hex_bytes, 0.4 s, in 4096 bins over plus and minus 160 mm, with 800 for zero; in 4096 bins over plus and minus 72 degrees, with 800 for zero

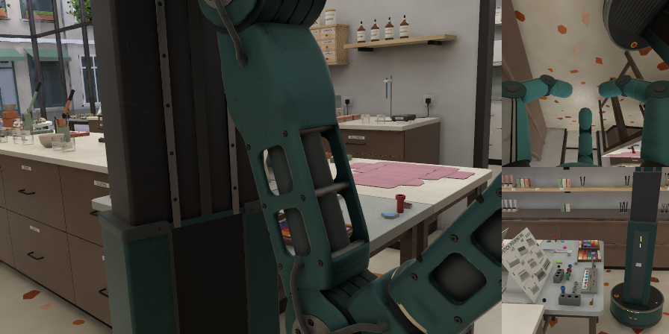R 281 277 270, 16 95 26, -49 -15 86, 38, tips 0 -27 137, 24 14 137, -23 13 137. Base. Camera 362, -1 18 98, 100 5 0

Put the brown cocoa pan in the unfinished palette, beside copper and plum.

7F6806802800800800BF78008008008008008008008008008C38098A2
